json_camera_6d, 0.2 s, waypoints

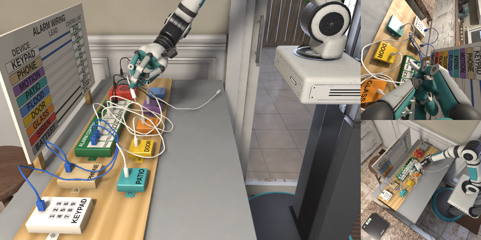R -141 -102 861, -53 80 -29, -83 -42 36, 16, tips 0 32 88, 6 -4 143, -6 -9 126, -5 2 142, 18 4 103. Base. Camera 1377, -1 -87 -49
{"arm": {"position": [-0.141, -0.102, 0.861], "rotation": [-0.166, -0.431, -0.887, -0.832, -0.422, 0.360], "gripper": 0.016, "thumb": [0.000, 0.032, 0.088], "index": [0.006, -0.004, 0.143], "middle": [-0.006, -0.009, 0.126], "ring": [-0.005, 0.002, 0.142], "little": [0.018, 0.004, 0.103]}, "base": [0.000, 0.000, 0.000]}

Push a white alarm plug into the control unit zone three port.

{"arm": {"position": [-0.187, -0.114, 0.896], "rotation": [0.080, -0.291, -0.953, -0.818, -0.565, 0.104], "gripper": 0.022, "thumb": [0.000, 0.028, 0.100], "index": [-0.008, 0.003, 0.132], "middle": [-0.012, -0.017, 0.112], "ring": [0.005, -0.006, 0.133], "little": [0.020, 0.006, 0.093]}, "base": [0.000, 0.000, 0.000]}
